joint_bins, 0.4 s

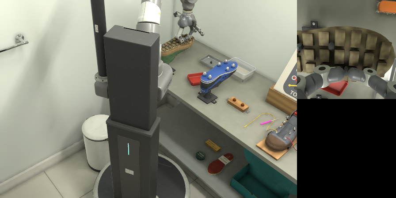R joints -18 40 -27 97 8 56 -6, 635 -23 188, 0 0 -100, 88 -47 0, 4, tips 0 -16 158, 30 124 157, 0 12 160, -30 124 157. Torso joints 811. Base. Camera -1080 -454 1176, 72 28 -64, 37 -93 1

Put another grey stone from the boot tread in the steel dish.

127 125 127 128 125 132 128 1 128 128 128 128 126 130 128 128 128 128 124 132 128 128 128 128
